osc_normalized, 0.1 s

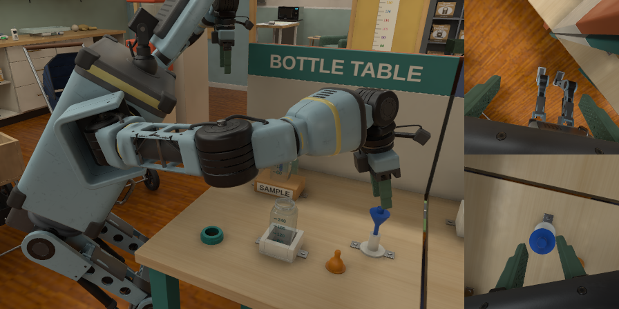R 651 -415 144, 26 -3 -97, -17 -99 -1, 40. L 387 193 319, 0 0 -100, 0 -100 0, 110. Base. Camera 230 -1040 540, 14 91 -40, 99 -14 1

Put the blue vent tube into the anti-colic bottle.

[0.002, 0.000, -0.043, 0.000, 0.000, 0.000, 0.27, 0.000, 0.000, 0.000, 0.000, 0.000, 0.000, -1.00, 0.000, 0.000, 0.000]
